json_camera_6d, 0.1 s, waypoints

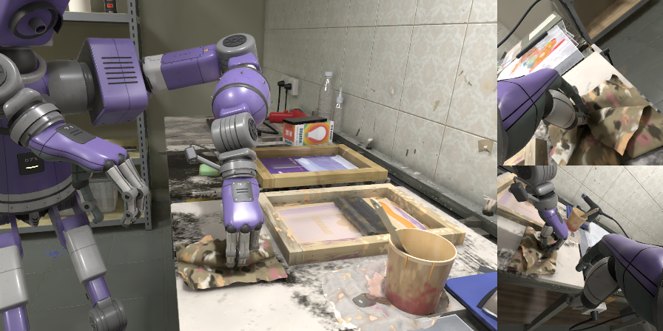R -190 66 511, 15 94 31, 98 -10 -17, 41, tips 16 18 125, 21 75 126, 4 75 125, -12 76 122. L -24 161 621, -3 94 34, -20 -34 92, 0, tips 16 -42 125, 23 -54 124, 5 -48 126, -10 -43 55. Camera 387, 3 -94 -34
{"right": {"position": [-0.190, 0.066, 0.511], "rotation": [0.123, -0.329, 0.936, 0.981, -0.103, -0.166], "gripper": 0.041, "thumb": [0.016, 0.018, 0.125], "index": [0.021, 0.075, 0.126], "middle": [0.004, 0.075, 0.125], "ring": [-0.012, 0.076, 0.122]}, "left": {"position": [-0.024, 0.161, 0.621], "rotation": [-0.979, 0.043, -0.198, -0.201, -0.338, 0.920], "gripper": 0.000, "thumb": [0.016, -0.042, 0.125], "index": [0.023, -0.054, 0.124], "middle": [0.005, -0.048, 0.126], "ring": [-0.010, -0.043, 0.055]}}

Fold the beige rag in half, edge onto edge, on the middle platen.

{"right": {"position": [-0.190, 0.066, 0.511], "rotation": [0.130, -0.329, 0.935, 0.980, -0.101, -0.172], "gripper": 0.041, "thumb": [0.015, 0.018, 0.125], "index": [0.021, 0.075, 0.126], "middle": [0.004, 0.075, 0.125], "ring": [-0.012, 0.075, 0.122]}, "left": {"position": [-0.023, 0.161, 0.620], "rotation": [-0.979, 0.044, -0.198, -0.201, -0.337, 0.920], "gripper": 0.000, "thumb": [0.019, -0.071, 0.110], "index": [0.022, -0.046, 0.121], "middle": [0.005, -0.034, 0.118], "ring": [-0.010, -0.042, 0.056]}}
